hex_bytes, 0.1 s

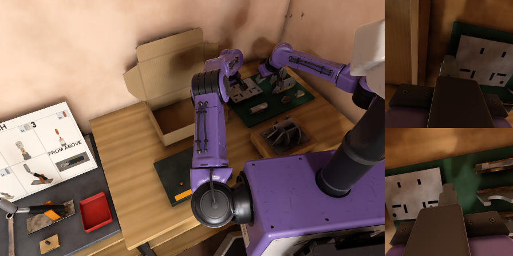R 277 813 906, -24 91 35, 88 5 47, 0. L 117 815 823, -2 99 14, 90 -5 44, 0. Base. Camera 860, -3 79 61, 100 4 0

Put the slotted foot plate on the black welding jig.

7F67EE807800800800FFF7FD80F809800800800FFF800800800
